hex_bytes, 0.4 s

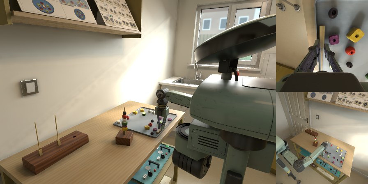R 170 542 1050, 0 100 0, -85 0 53, 13. Base. Camera 574, 0 27 96, 100 -1 0

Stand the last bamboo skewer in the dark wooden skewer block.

8188C7620800800800FFB800800800
